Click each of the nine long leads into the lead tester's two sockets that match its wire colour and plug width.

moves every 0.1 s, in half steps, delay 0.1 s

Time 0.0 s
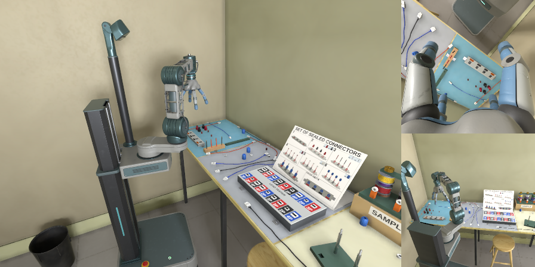C524 R482599594500600500475500597161t500407658i593500658m500593658r407500658e463542526

hold
Ri503500499r497500499
Ri511500495r489500495
Ri518500490r482500490
Ri522500486r478500486
Ri515500490r485500490
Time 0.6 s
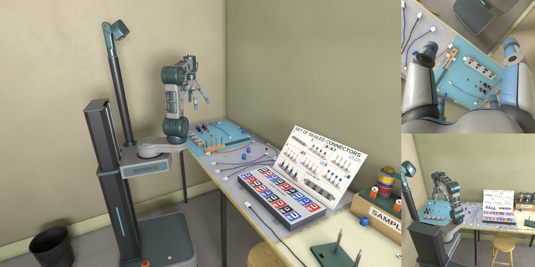C524 R482599594500600500475500597161t500407658i609500649m500593658r391500649e463542526

Ri512500491r488500491
Ri508500494r492500494
Ri506500495r494500495
Ri504500496r496500496
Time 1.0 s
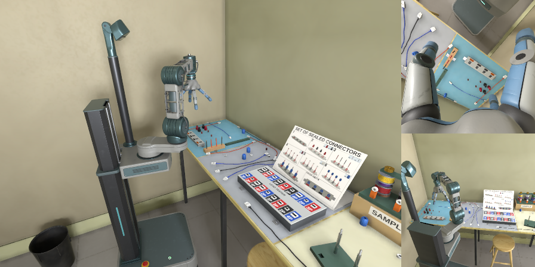C524 R482599594500600500475500597161t500407658i622500640m500593658r378500640e463542526

B500500498
B498500491
Ri501500500r499500500 B496500482
Ri500500501r500500501 B495500473
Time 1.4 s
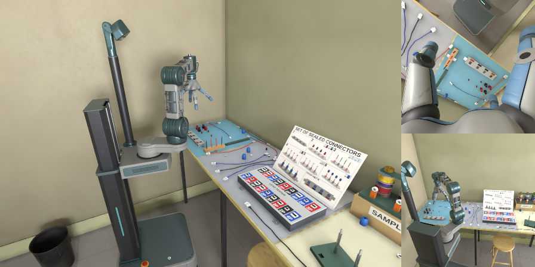C524 R483599591500600500478500597161t500407658i624500638m500593658r376500638e462542524

R501500498i500500501r500500501 B493500465
B491500457
B490500450
B489501443
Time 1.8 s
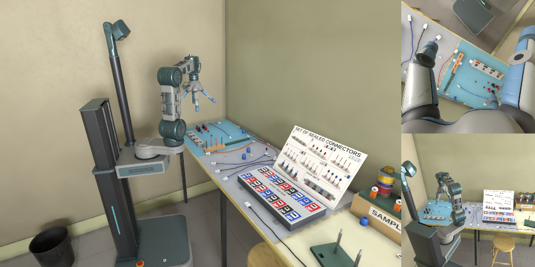C524 R487599580500600500490500600161t500407658i624500638m500593658r376500638e458542516

B487501437
R501500498 B486501433
B485501429
B485501425
